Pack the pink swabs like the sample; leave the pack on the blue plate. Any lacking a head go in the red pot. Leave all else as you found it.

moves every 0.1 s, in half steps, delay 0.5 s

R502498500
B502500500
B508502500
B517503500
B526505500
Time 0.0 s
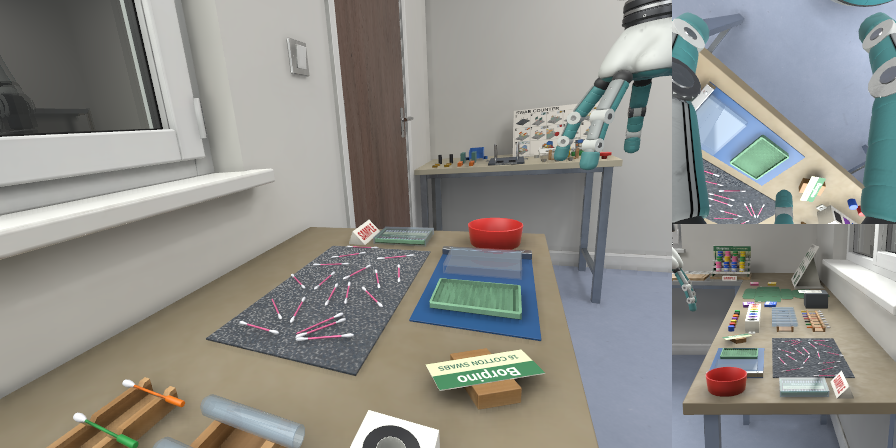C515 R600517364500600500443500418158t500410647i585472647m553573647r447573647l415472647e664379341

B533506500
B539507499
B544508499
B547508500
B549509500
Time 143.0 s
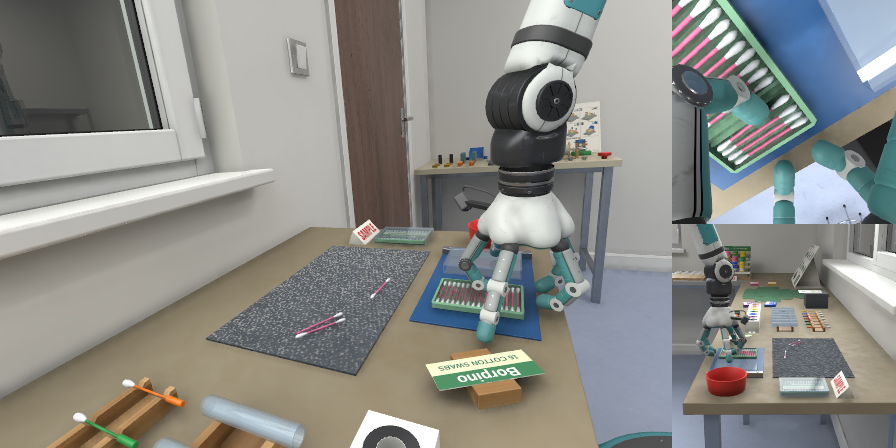C515 R560562356503600507589500455046t500469633i613464629m518525632r482525633l387464629e603408352

hold
hold
hold
R504498498
hold
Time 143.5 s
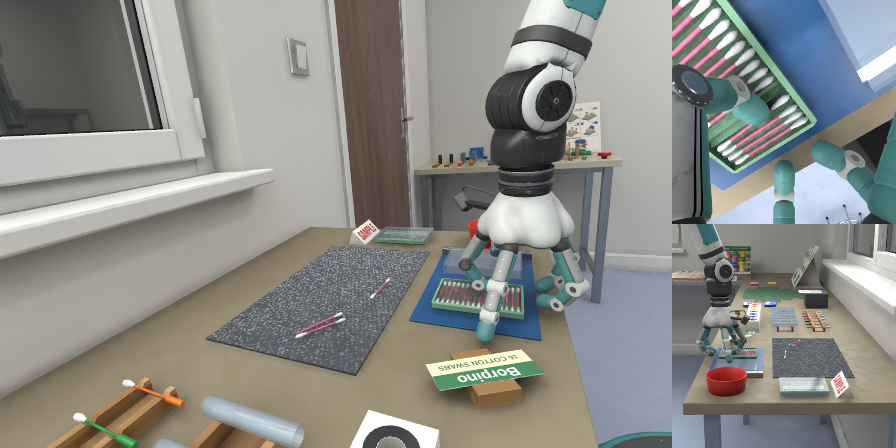C515 R560562356503600507589500455046t500469633i613464629m518525632r482525633l387464629e603408352

R504498498
hold
R504498500
hold
hold
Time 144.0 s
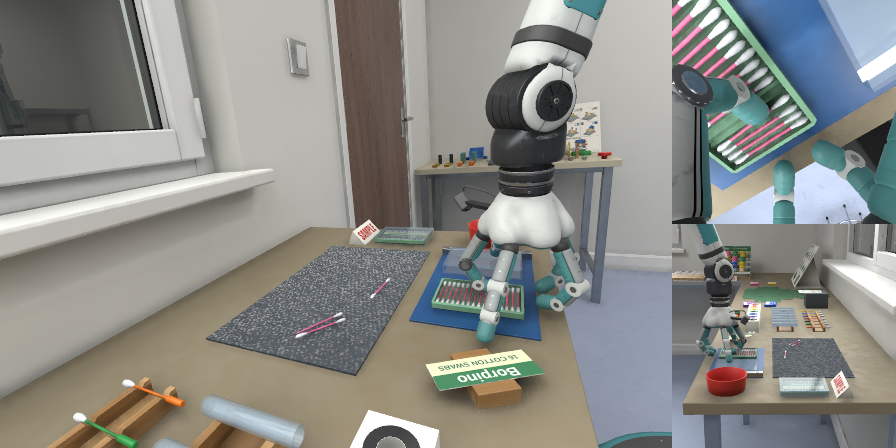C515 R560562356503600507589500455046t500469633i612464629m518525632r482525633l387464629e604408352

hold
hold
hold
hold
hold
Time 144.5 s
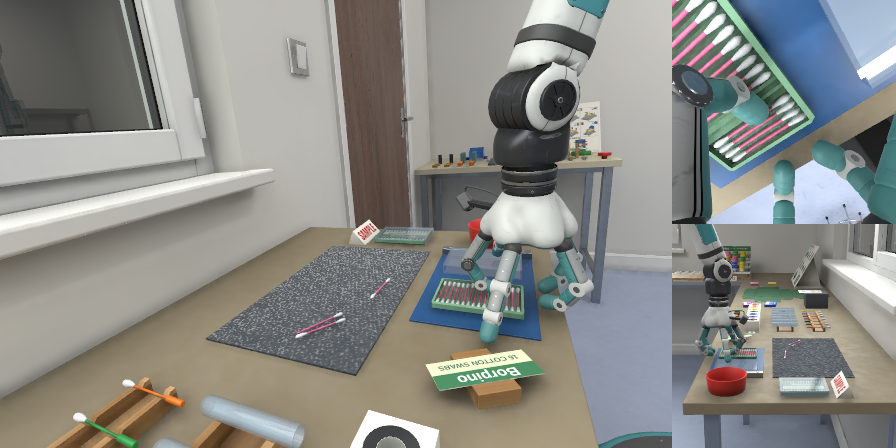C515 R560562356503600507589500455046t500469633i613464629m518525632r482525633l387464629e604408352

hold
hold
hold
hold
hold
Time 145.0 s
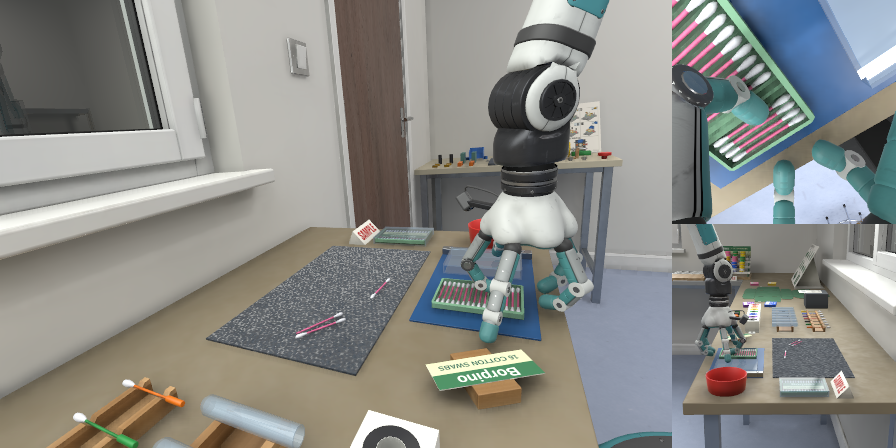C515 R560562356503600507589500455046t500469633i613464629m518525632r482525633l387464629e604408352

R500498502
R498498502
R498500504
R498500504
R496496504
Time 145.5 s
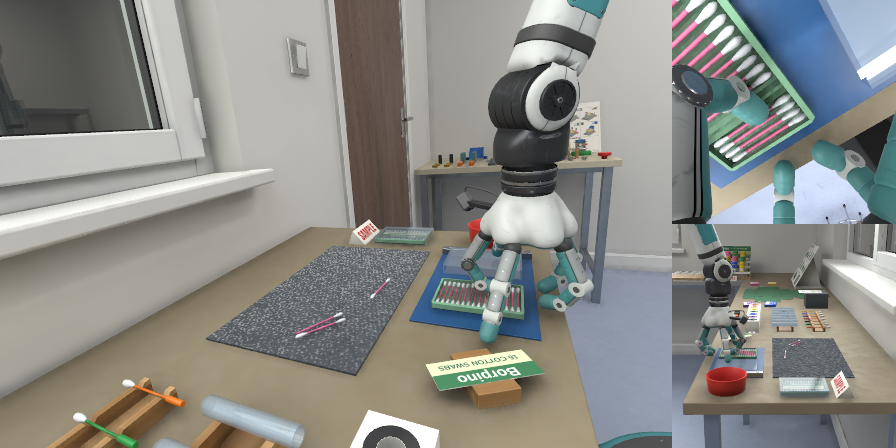C515 R560562356503600507589500455046t500469633i613464629m518525632r482525633l387464629e604408352

R496492502
R496488504
R496482506
R491476507
R487476507
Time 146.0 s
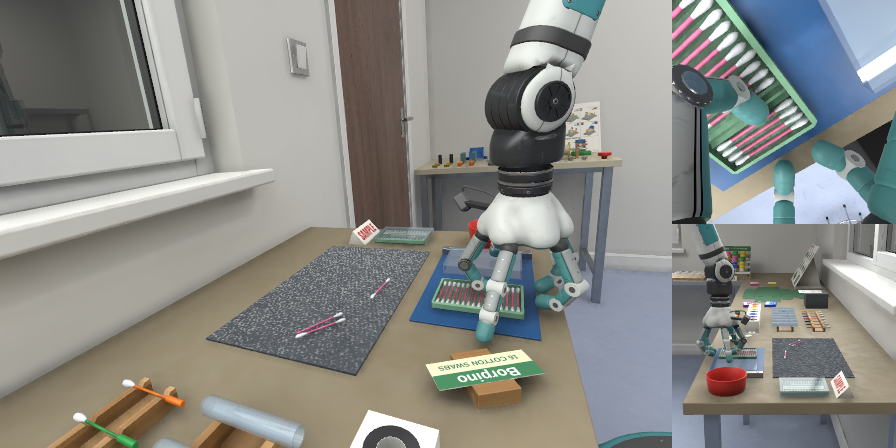C515 R559562357503600507589500455046t500469633i613464629m518525632r482525633l387464629e603408352

R492484505
hold
R502498500
hold
R500496502t500501500m499499500r501499500
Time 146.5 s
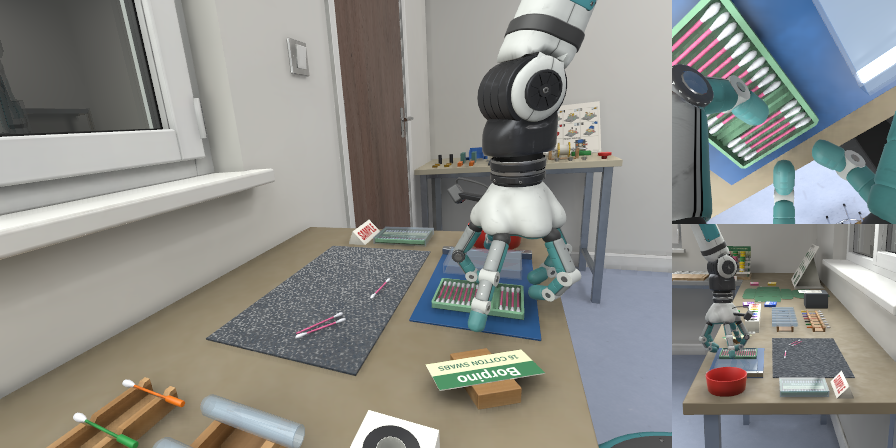C515 R557557358503600507589500455046t500469633i613464629m518525632r482525633l387464629e606407353

R487488507500502502500t500504500m497496500r503496500
R469480514498504502500t500508500m495494500r505493500
R440480525496510502500t500510500m494492500r506491500
R415486535496514502500t500509500m493491500r507490500
R402494542496514502500t500509500m494492500r503496500
R398498544496514504500t500504500m497496500r503496500
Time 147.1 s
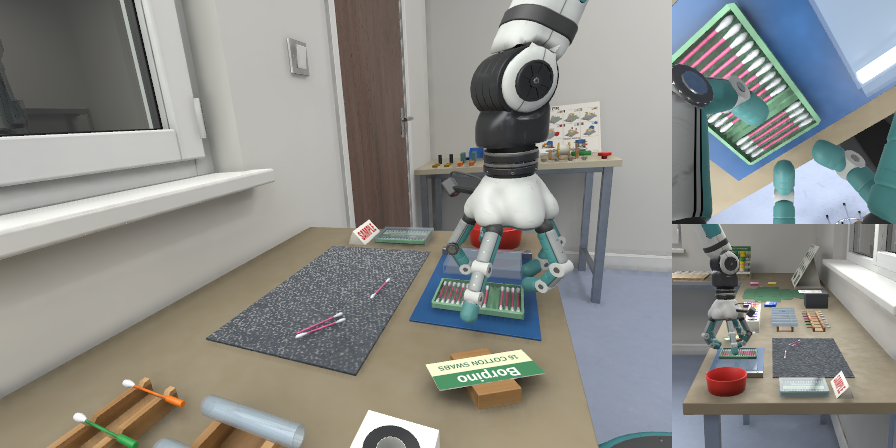C515 R555556359503600507589500455045t500469633i613464629m518525632r482525633l387464629e607406353

R400506542496516506500t500504500m498497500r502497500
R409516537496514504500t500501499i500500501m499498499r502497499l501500501
R433532529498510504500t500506496i498501502m497495497r504495496l503501503
R458542519500506504500t500501499i500500501m500499499r501499499l500499500
R483528509500504502500t500504498i497501502m498497498r502497498l502500502
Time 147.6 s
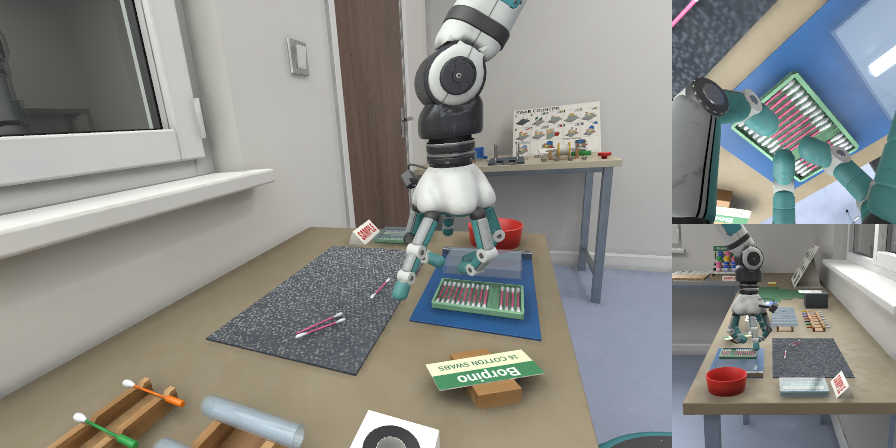C515 R534553367502600503584500446019t500482633i613464629m510514633r489515633l387464629e596413359

R498508502500502502500t500499502i501499499m501502502r499501502l498499499
Rt500499502
hold
R502500500
R502508500
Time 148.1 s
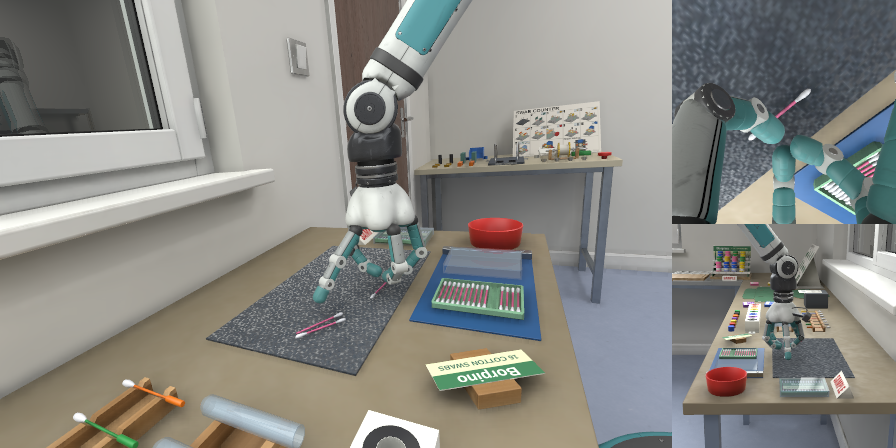C515 R515560375500600500578500438010t500487631i612464630m508510631r492511631l388464630e584424363

R502516502
R502512502
hold
hold
Rt500502500m499499500r501499500
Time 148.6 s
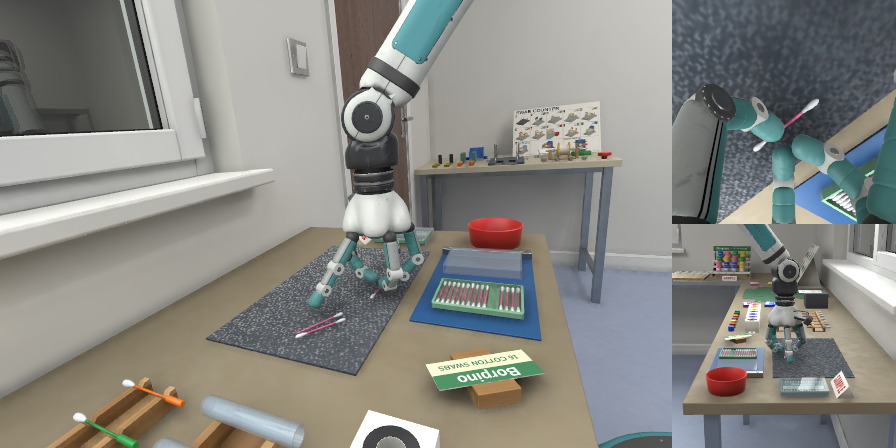C515 R515561375500600500578500437012t500486632i613463629m508512633r492511633l388463630e584424363

Rt500505500m497496500r503496500
hold
Rt500505500m497496500r503496500
Rt500505500m497496500r504496500
Rt500505500m496496501r504496501
R502498500t500502500m495495501
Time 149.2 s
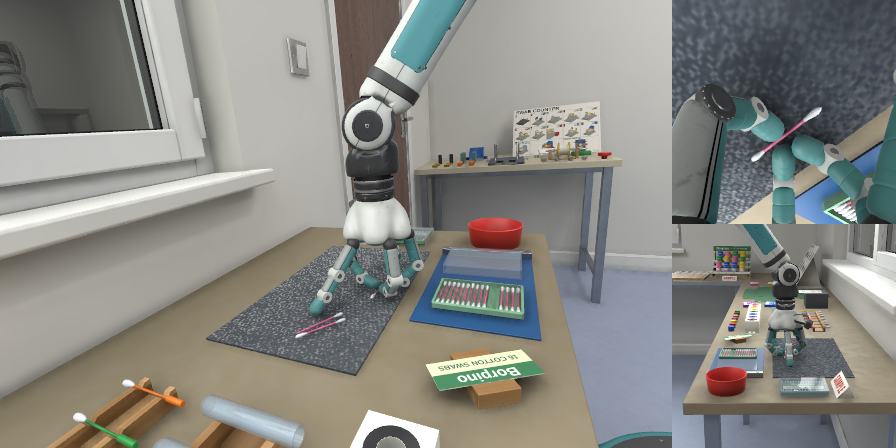C515 R515563375500600500578500437011t500487633i613463629m508511633r492511633l388463630e583425363

R502494500t500500499i499501501m498500498r502500498
R502486500i498501502l500501500
R502478500t500502498m497499497r503499497
R504474500t500503499i498501502m497498498l501500500
R504482500
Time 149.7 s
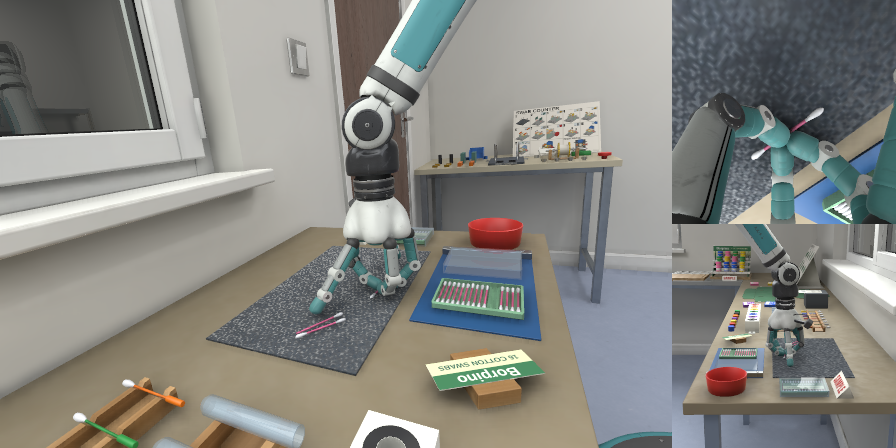C515 R515563375500600500578500437001t500493634i613463629m507507635r494506635l388463630e583425363

hold
Ri499500501
hold
R506496498
R523484490498498498500
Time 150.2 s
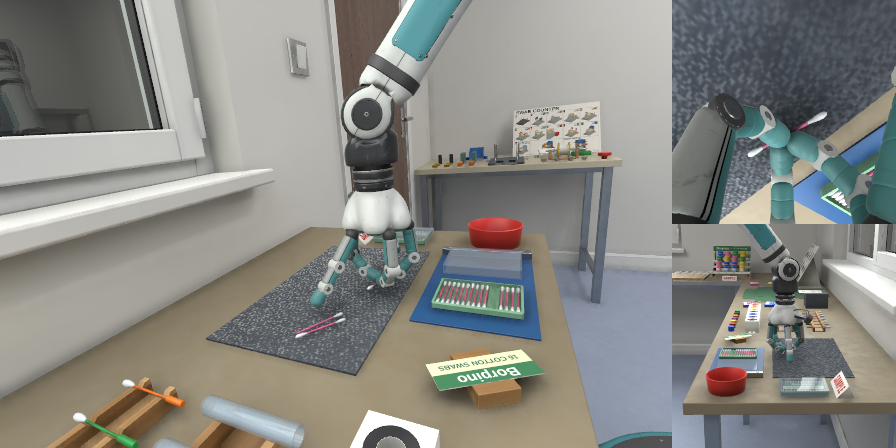C515 R515558375500600500578500437000t500493633i611464631m506506634r494506634l392465633e586423363

R544472479498494494500
R575474464499486490500i500500499
R600486448499480486500
R611496443499480484500i499500500
R609506445499480482500
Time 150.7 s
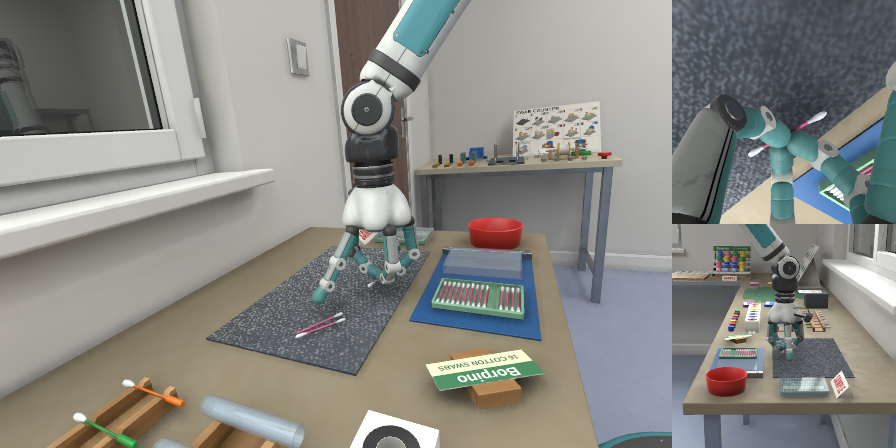C515 R516558374500600500578500437000t500494633i610464632m506506634r494506634l393465635e587421362

R586516457499484486500
R556520472499490490500
R529514486
R510504497
hold
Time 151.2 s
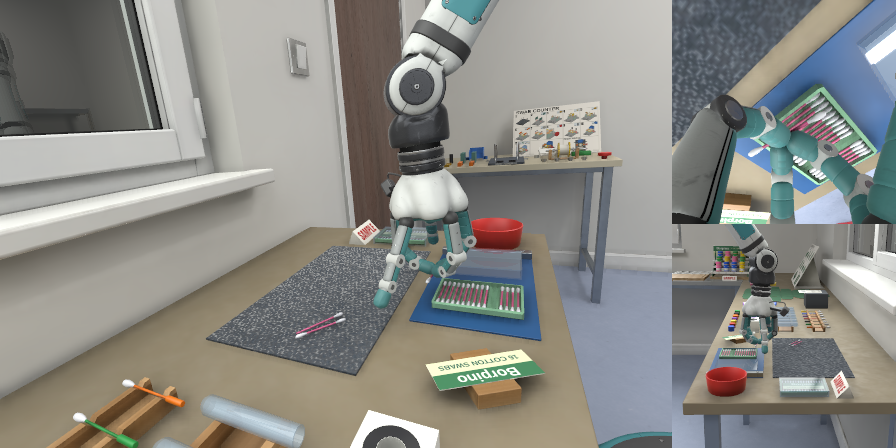C515 R540554362511599500586490450000t500494633i609464632m506506634r494506634l393465635e597412356

hold
R502506500500498500500
R504514500
hold
R502500502
